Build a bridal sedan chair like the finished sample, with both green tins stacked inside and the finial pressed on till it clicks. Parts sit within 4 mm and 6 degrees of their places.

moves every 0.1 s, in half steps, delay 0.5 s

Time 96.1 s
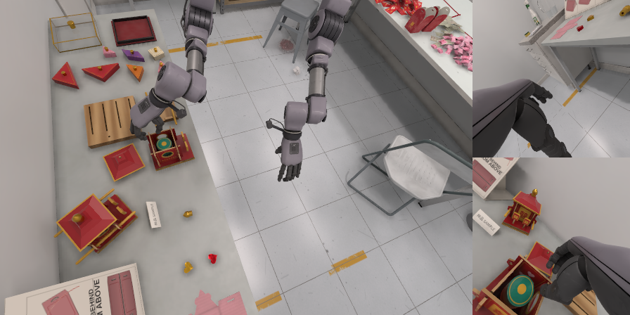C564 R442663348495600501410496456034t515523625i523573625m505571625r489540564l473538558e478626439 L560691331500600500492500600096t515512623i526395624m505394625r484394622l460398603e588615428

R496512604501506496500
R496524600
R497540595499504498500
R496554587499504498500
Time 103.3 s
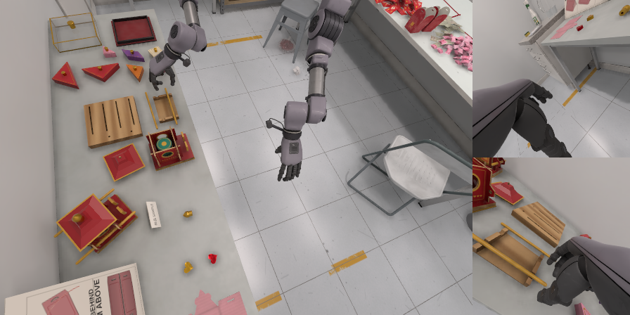C564 R441682416500600500406500466051t515504627i525592628m505548602r489540566l473537559e461618505 L560691332500600500492500600096t515512623i526395624m505394625r484394622l460398603e588615428

hold
hold
R500504500500510500500t500506502i500501500
R500508500500520500500t500509502i500498500
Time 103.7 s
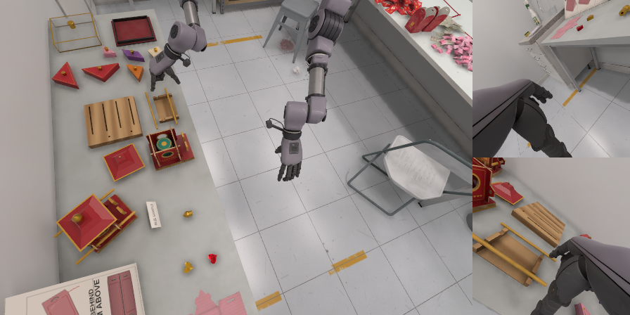C564 R441682416500600500406500466069t515488623i525601626m505543576r489540566l473537559e461618505 L560691332500600500492500600096t515512623i526395624m505394625r484394622l460398603e588615428

R500512500500528500500t500512501i499494500
R501512502500532500500t500512499i499491499
R501510502500528500500t500509496i499490498
R500508500500520500500t500509491i499491493
R498506501500512500500t500509488i499491489
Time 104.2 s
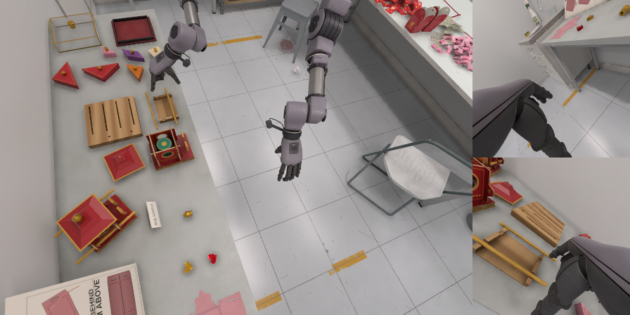C564 R441682416500600500405500468068t515489623i525600626m505543575r489540566l473537559e462618505 L560692332500600500492500600096t515512623i526395624m505394625r484394622l460398603e588615428

R500502500t500509487i499491486
Rt500510492i499491490
Rt500510496i499490495
Rt500506500i499497500
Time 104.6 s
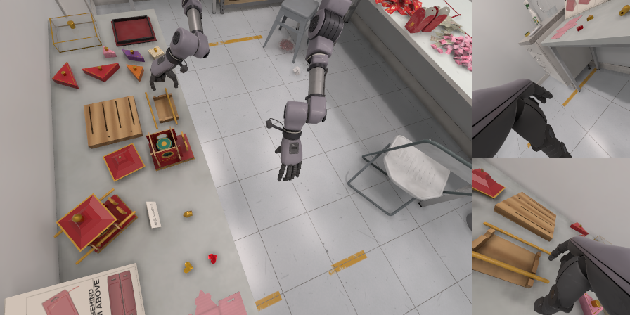C564 R441684416500600500400500491046t515505623i524589625m505543575r489540566l473537559e467623500 L560691332500600500492500600096t515512623i526395624m505394625r484394622l460398603e588615428

Rt501503499i500496499m500500499r500500499l500500499
Rt500500499i500498500r500500501l500501500
Rt500502499i499496499r500500501l500500501
Rt500501500r500500499l500500501
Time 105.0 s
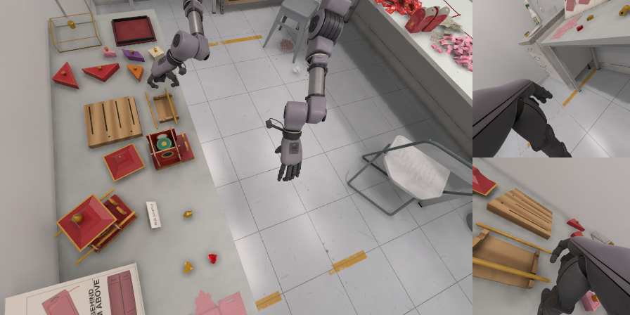C564 R441685416500600500400500494030t515516610i524578611m505543575r489540566l473537559e468623499 L560691332500600500492500600096t515512623i526395624m505394625r484394622l460398603e588615428

Rt500499500i500499500r500500499
R500508500t500502500i500497500m500500501
R500524500t500503500i500495500r500500501
R499536498t500504500
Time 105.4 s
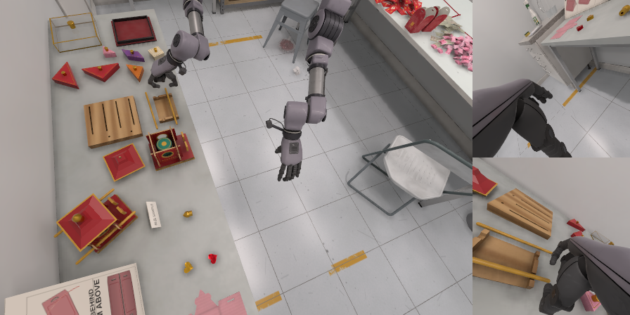C564 R441685416500600500400500494021t516522608i523572610m505543574r489540566l473538559e468623499 L560691332500600500492500600096t515512623i526395624m505394625r484394622l460398603e588615428

R499536498t500503500i500495500
R500526500t500503500i500495500
Ri500495500
R500504500t500503500i500495500
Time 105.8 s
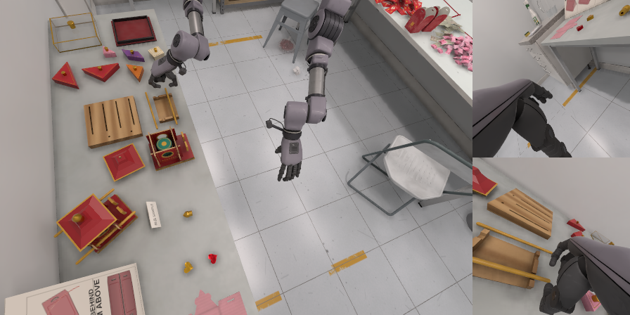C564 R441686416500600500400500494019t515523608i523569609m505543574r489540565l473538560e468623499 L560691332500600500492500600096t515512623i526395624m505394625r484394622l460398603e588615428

Rt500503500i500495500
R500500500t500504500i500495500
Rt500504500i500495500
Rt500504500i500495500
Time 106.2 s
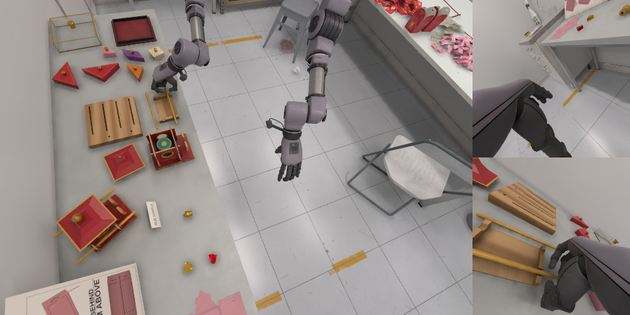C564 R441692416500600500400500494011t516527608i522562609m505543575r489540566l473538560e471625497 L560691332500600500492500600096t515512623i526395624m505394625r484394622l460398603e588615428

Rt500504500i500495500
Rt500504500i500499500
Rt500501499i500499499m500500499
Rt501503498i500496497m500500498r500500498l500500498
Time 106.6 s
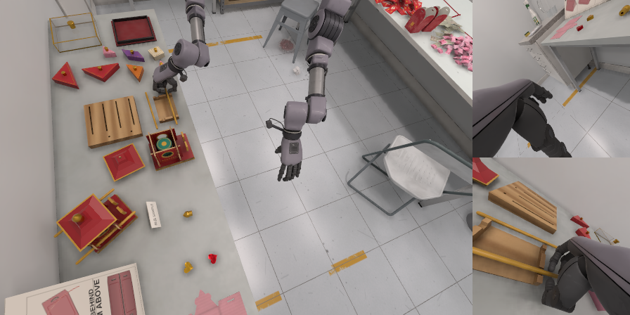C564 R441693416500600500400500494003t516531608i522555609m505543575r489540566l473538560e471625497 L560691332500600500492500600096t515512623i526395624m505394625r484394622l460398603e588615428

Rt501505497i500493496m500500497r500500497
Rm500500497l500500497
Rt501507497i500493496m500500497r500500497
Rm500500497r500500497l500500498
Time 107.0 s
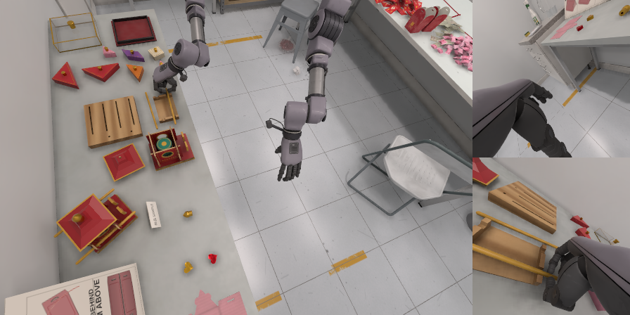C564 R441693416500600500400500494000t515534609i521553610m505543575r489540566l473538560e471625497 L560691332500600500492500600096t515512623i526395624m505394625r484394622l460398603e588615428

Rm500500497l500500498
Rm500500497r500500497l500500498
Rt501506498m500500497l500500498
Rm500500497r500501497l500501498
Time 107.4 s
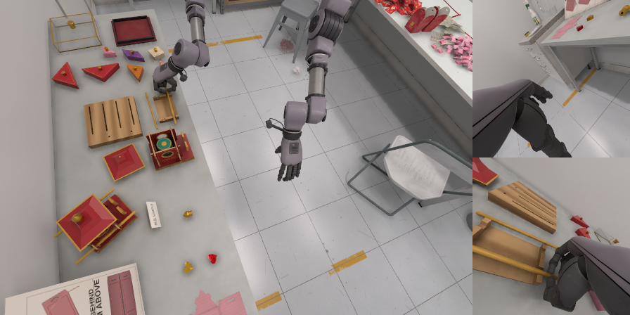C564 R441693416500600500400500494000t515535608i521551609m505543571r489540564l473538557e471625497 L560691332500600500492500600096t515512623i526395624m505394625r484394622l460398603e588615428

hold
R500496500m500500497r500501498l500501498
R500490500
R500484500
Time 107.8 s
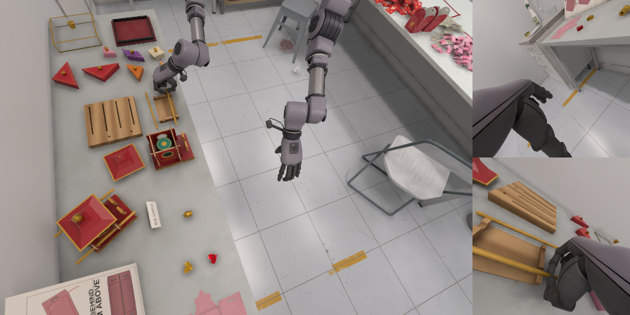C564 R441693416500600500400500494000t515535608i521551609m505543568r489540560l473538555e471625497 L560691332500600500492500600096t515512623i526395624m505394625r484394622l460398603e588615428

R500482500m500501499r500501499l500501499
R500480500
R500480500
R500486500
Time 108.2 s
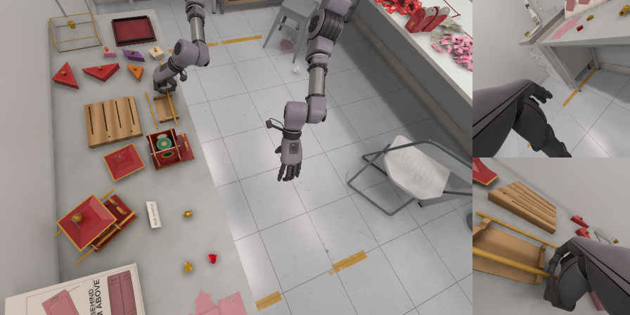C564 R441692416500600500400500494000t515535608i521551609m505543565r488541558l473539553e471625497 L560691332500600500492500600096t515512623i526395624m505394625r484394622l460398603e588615428

R500494500
R500498500
hold
hold
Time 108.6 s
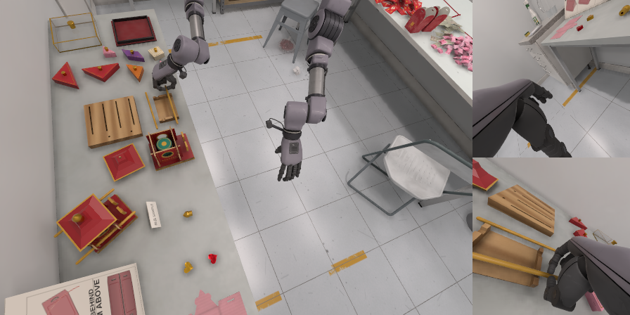C564 R441688416500600500400500494000t515535608i521551609m505544563r488542556l472540551e469624499 L560691332500600500492500600096t515512623i526395624m505394625r484394622l460398603e588615428

Rm500501500r500501499l500500502
hold
hold
Rl500499501
hold
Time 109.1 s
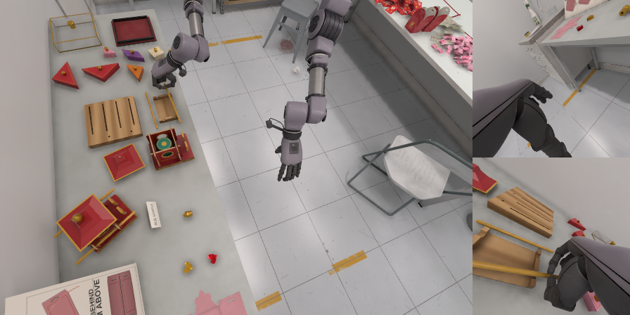C564 R441687416500600500400500494000t515535608i521551609m505545563r488542556l472540552e468624499 L560691332500600500492500600096t515512623i526395624m505394625r484394622l460398603e588615428

Rl500499501
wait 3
R498482486500492500500
R493460471499484498500
R487444452501474497500
R484438442501468497500
R486434435499466498500
R486434437499466498500
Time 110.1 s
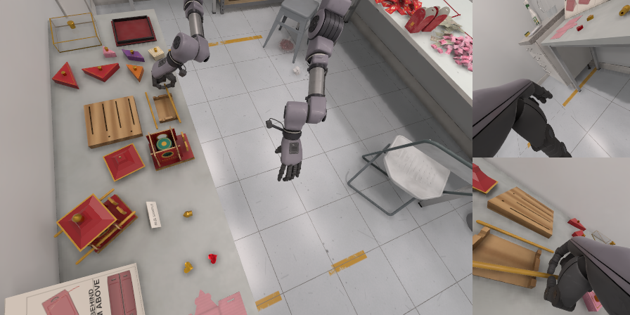C564 R441687416500600500400500494000t515535608i521551609m505545563r488543555l473539554e468624499 L560691332500600500492500600096t515512623i526395624m505394625r484394622l460398603e588615428

R484432438501466496500
R486436442501468496500
R487450454499474498500
R493464466499482498500
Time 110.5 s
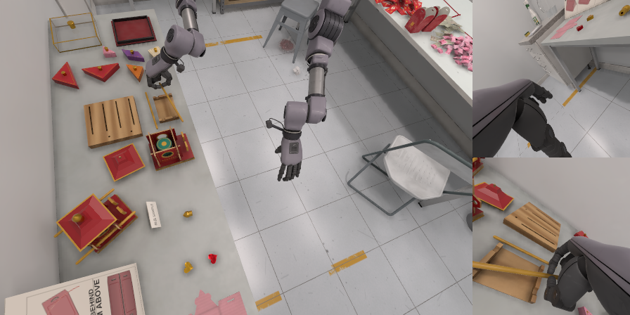C564 R439676407501600501403501477000t515535608i521551609m505545563r488543555l473539554e459621495 L560691332500600500492500600096t515512623i526395624m505394625r484394622l460398603e588615428

R496482482499490498500
hold
R500500500
hold
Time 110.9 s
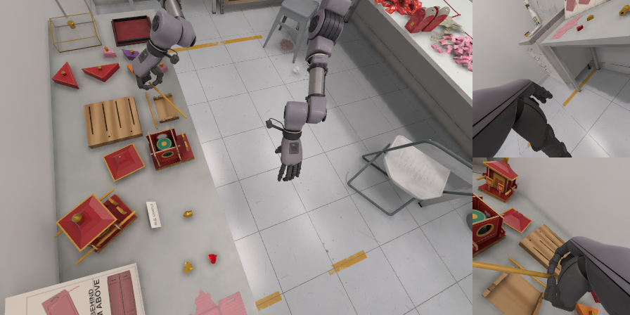C564 R435661393503600501413504451000t515535608i521551609m505545563r488543555l473539554e440611485 L560691332500600500492500600096t515512623i526395624m505394625r484394622l460398603e588615428

B501499500
B507494500
B517485500
B529475501
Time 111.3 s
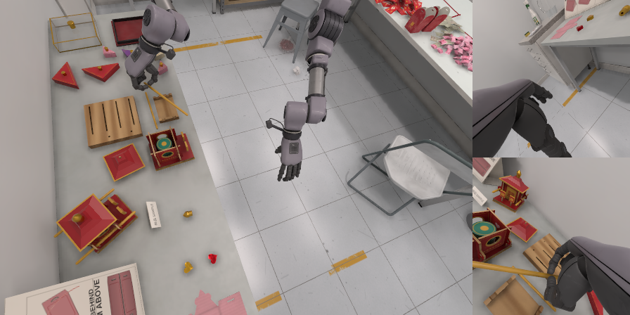C564 R434657389504600502416504446000t515535608i521551609m505545563r488543555l473539554e437608483 L560691332500600500492500600096t515512623i526395624m505394625r484394622l460398603e588615428

B538468501
B543464500
B542464500
B535469501
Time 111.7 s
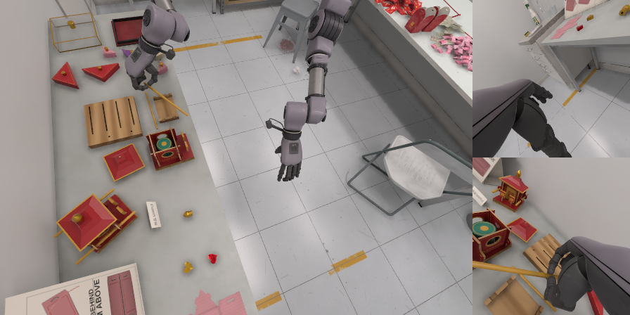C564 R434658389504600502416504446000t515535608i521551609m505545563r488543555l473539554e436608483 L560692331500600500492500600096t515512623i526395624m505394625r484394622l460398603e587615427

B527476501
B514487500
hold
hold
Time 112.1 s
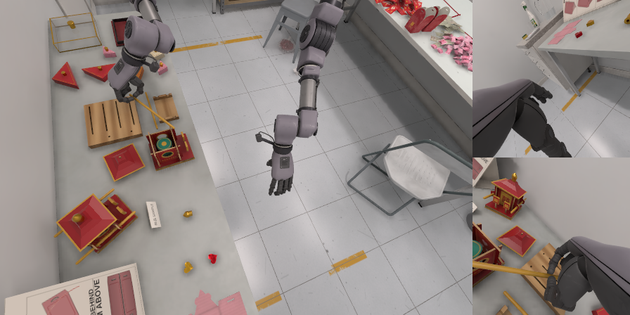C564 R422657372504600501416504446000t515535608i521551609m505545563r488543555l473539554e425608467 L548691315500600500492500600096t515512623i526395624m505394625r484394622l460398603e576615411

hold
hold
hold
hold
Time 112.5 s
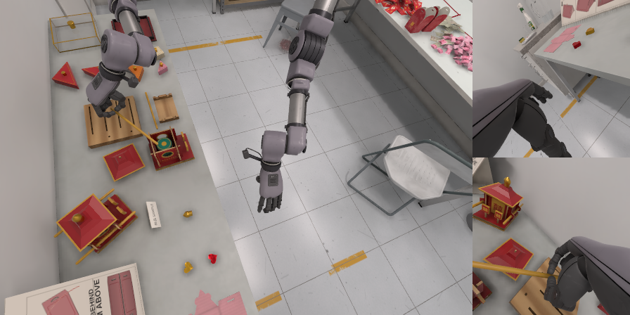C564 R412657359504600501416504446000t515535608i521551609m505545563r488543555l473539554e415608454 L538691301500600500492500600096t515512623i526395624m505394625r484394622l460398603e566615399

hold
R479488481494492502500
R458478461488482502500
R436470443482474504500
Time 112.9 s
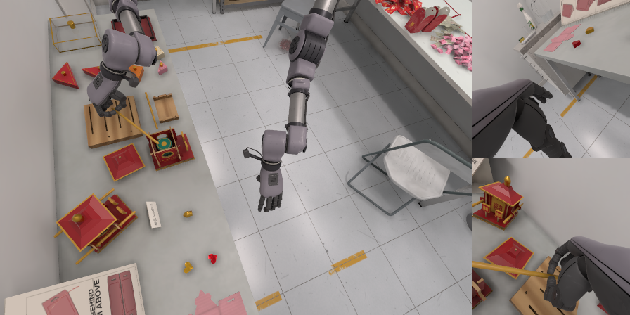C564 R413657360504600501416504446000t515535608i521551609m505545563r488543555l473539554e415608454 L539691303500600500492500600096t515512623i526395624m505394625r484394622l460398603e567615399

R430468432480470504500
R431474423484468503500
R433486416490466501500
R439502414494462502500
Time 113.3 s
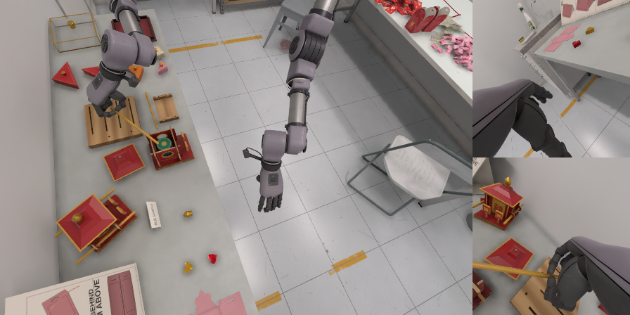C564 R411656357503600499418502442000t515535608i521551609m505545563r488543555l473539554e408600452 L540692303500600500492500600096t515512623i526395624m505394625r484394622l460398603e567615399

R450518415498462501500
R478542423502462499500
R505560431504462499500
R527578441506462498500
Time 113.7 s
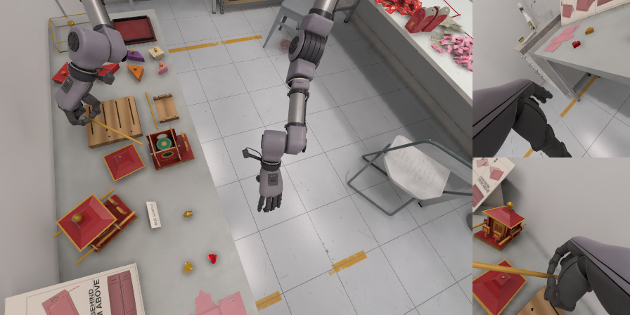C564 R396650342502599488433493426000t515535608i521551609m505545563r488543555l473539554e397584444 L539691302500600500492500600096t515512623i526395624m505394625r484394622l460398603e567615399

R542590447508462498500
R549594451510464499500
R547586456510466499500
R537566465508472498500
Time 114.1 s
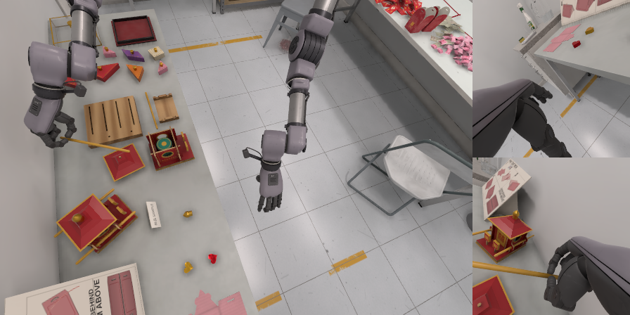C564 R387654327506599489453493412000t515535608i521551609m505545563r488543555l473539554e405598435 L539691303500600500492500600096t515512623i526395624m505394625r484394622l460398603e567615399

R526544475506480498500
R513526488503490501500
R506514494503494501500
R504506499
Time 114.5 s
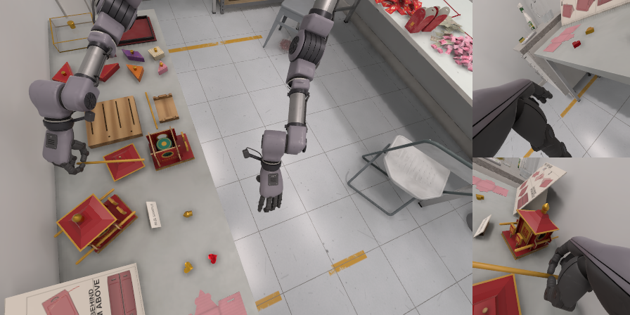C564 R396674315510599498482500402000t515535608i521551609m505545563r488543555l473539554e425612411 L539691302500600500492500600096t515512623i526395624m505394625r484394622l460398603e567615399

R501502497
hold
hold
hold
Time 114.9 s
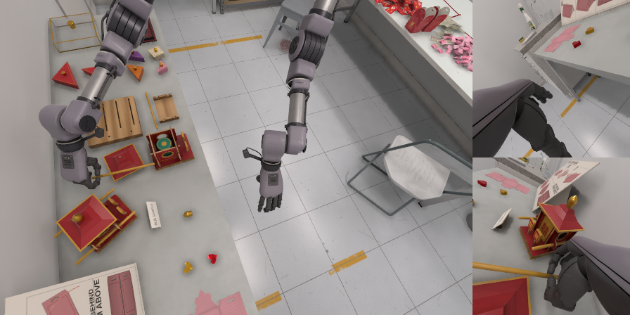C564 R401683310511599503494504400000t515535608i521551609m505545563r488543555l473539554e431611402 L539691302500600500492500600096t515512623i526395624m505394625r484394622l460398603e567615399

hold
R504500501499500498500
R509500501501500496500
R512500505
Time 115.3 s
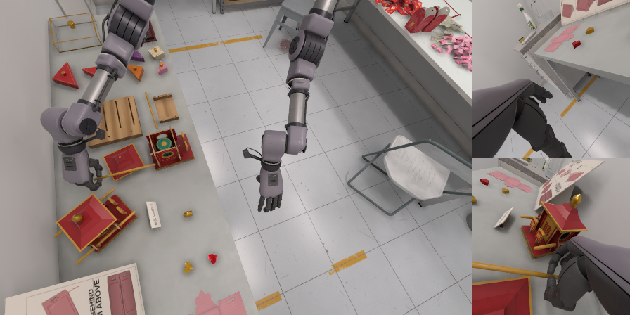C564 R401684310511599504495505400000t515535608i521551609m505545563r488543555l473539554e431611401 L539691303500600500492500600096t515512623i526395624m505394625r484394622l460398603e567615399

R514498504
R514500504
R512502505
R509500501
hold
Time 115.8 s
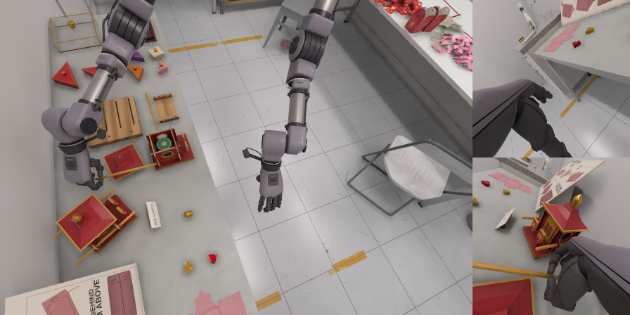C564 R402684310513599504495505400000t515535608i521551609m505545563r488543555l473539554e431611401 L539691303500600500492500600096t515512623i526395624m505394625r484394622l460398603e567615399

R500500500
hold
hold
hold
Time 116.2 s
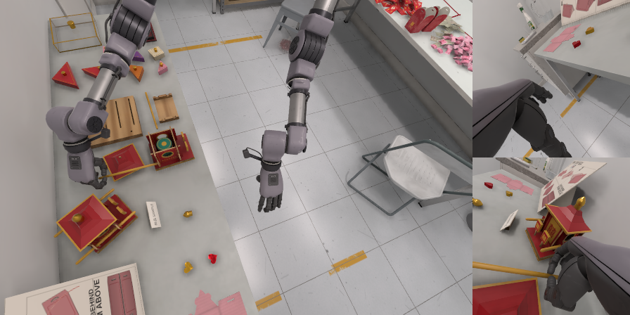C564 R405684311513599504495505400000t515535608i521551609m505545563r488543555l473539554e432613404 L539691303500600500492500600096t515512623i526395624m505394625r484394622l460398603e567615399

R519500507499500498500
R538500513
R550502518500498500500
R549502514500496500500
R542500507500494500500
R533500504501494497500
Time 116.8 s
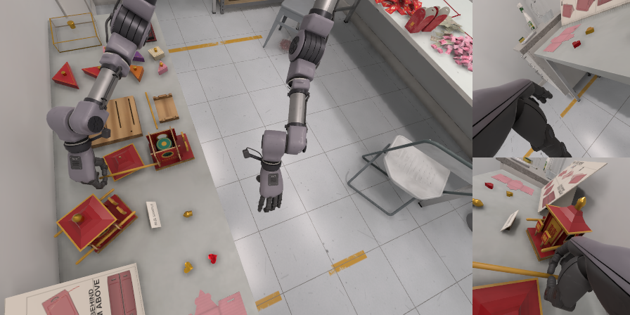C564 R406684311513599504495505400000t515535608i521551609m505545563r488543555l473539554e432614405 L539691302500600500492500600096t515512623i526395624m505394625r484394622l460398603e567615399

R523500501
R513500500500496500500
R507500502
hold
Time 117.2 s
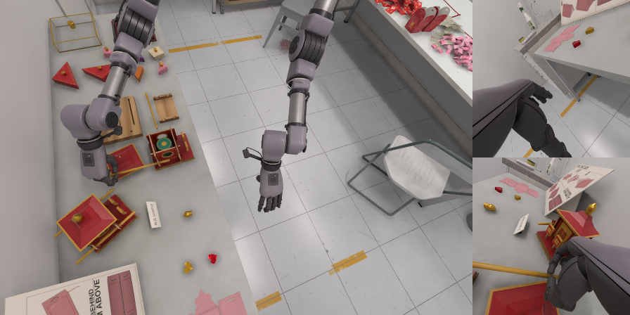C564 R414684314513599504497505400000t515535608i521551609m505545563r488543555l473539554e433617411 L539692303500600500492500600096t515512623i526395624m505394625r484394622l460398603e567615399

hold
hold
hold
R506500500
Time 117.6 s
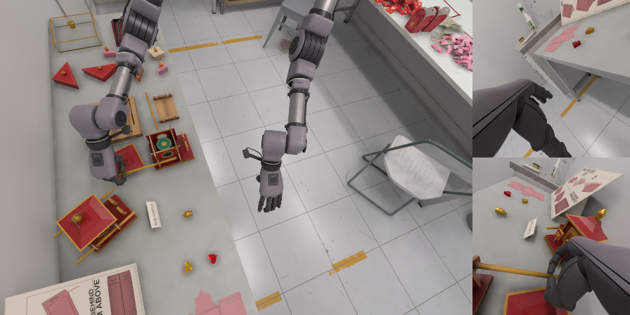C564 R420684314513599505501505400000t515535608i521551609m505545563r488543555l473539554e435619412 L539691302500600500492500600096t515512623i526395624m505394625r484394622l460398603e567615399

R511500503
R516500505
R520500508
R531500513
R545500517
R553500521
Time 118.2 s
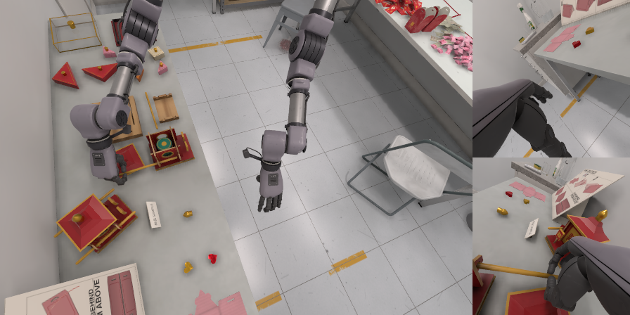C564 R421684314513599505501505400000t515535608i521551609m505545563r488543555l473539554e435619413 L539691302500600500492500600096t515512623i526395624m505394625r484394622l460398603e567615399

R551500521
R536500516
R524502509
R512502505
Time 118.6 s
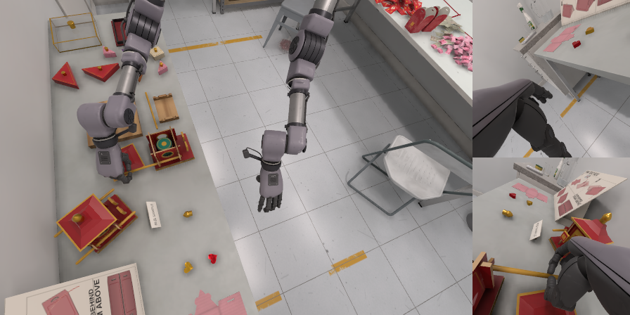C564 R427684317513599505501505400000t515535608i521551609m505545563r488543555l473539554e438622417 L539691302500600500492500600096t515512623i526395624m505394625r484394622l460398603e567615399

hold
hold
hold
R500498500t501503499i500497498
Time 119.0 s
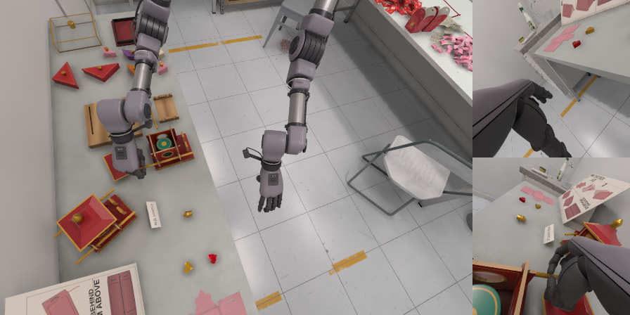C564 R436684321513599505501505400000t515535608i521551609m505545563r488543555l473539554e442625422 L539692303500600500492500600096t515512623i526395624m505394625r484394622l460398603e567615399

Rt501500500i500499500
R500498500t500499500i500501500
hold
Rt500499500i500501500
Rt500498500i500502500
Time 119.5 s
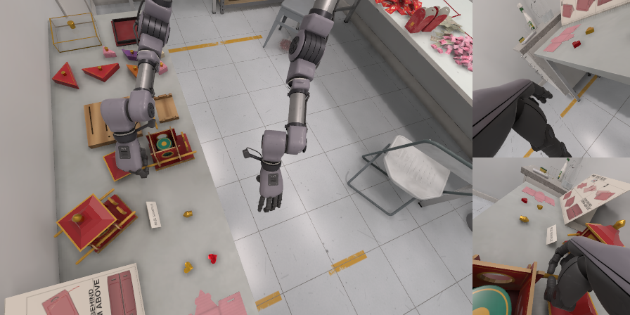C564 R437684321513599505501505400000t515535608i521551609m505545563r488543555l473539554e442625422 L539691302500600500492500600096t515512623i526395624m505394625r484394622l460398603e567615399

Rt500495500i500505500m500500501r500500501
R500496500t500492500i501511500m500499505r500498505l500499502
R496474501500502500500t500490500i501513500m500499506r500499505l500499504
R492450509501506502500t501492500i501511500m500500506r500499505
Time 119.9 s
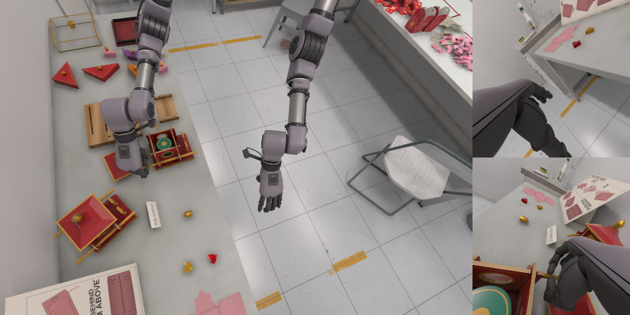C564 R437684321513599505501505400000t515534608i521552610m505545563r488543555l473539554e442625423 L539691302500600500492500600096t515512623i526395624m505394625r484394622l460398603e567615399

R488440533501516504500t501496500m500500506r500499505l500500503
R487442563503528503500t501500500m500499505r500499505
R486454580503536503500t500502500m500499504r500499504
R486470582503538503500r500499502
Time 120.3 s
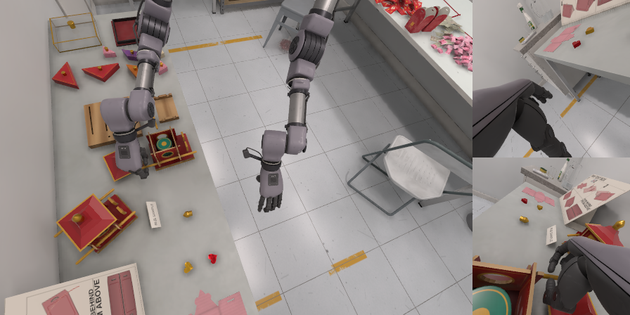C564 R437683321513599505501505400009t515528608i522560610m505545566r488542558l473538555e441625423 L539691302500600500492500600096t515512623i526395624m505394625r484394622l460398603e567615399

R486484582503538503500
R484494583504538505500
R484500581504538505500
R485502578503538503500
